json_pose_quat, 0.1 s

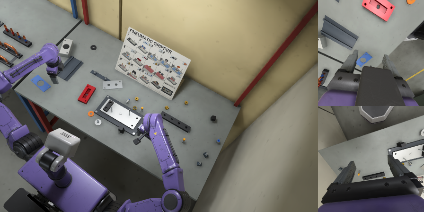R 444 -149 242, 0 0 -100, 0 100 0, 94. L 455 479 169, 0 -1 -100, -87 -50 0, 74. Base. Camera -19 -331 1547, 44 17 -88, 58 -81 13
{"right": {"position": [0.444, -0.149, 0.242], "rotation": [0.000, 0.000, -1.000, -0.001], "gripper": 0.094}, "left": {"position": [0.455, 0.479, 0.169], "rotation": [0.003, 0.866, -0.501, 0.004], "gripper": 0.074}, "base": [0.000, 0.000, 0.000]}

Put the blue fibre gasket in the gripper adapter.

{"right": {"position": [0.443, -0.150, 0.242]}, "left": {"position": [0.432, 0.549, 0.117], "rotation": [0.001, 0.763, -0.647, 0.000]}}
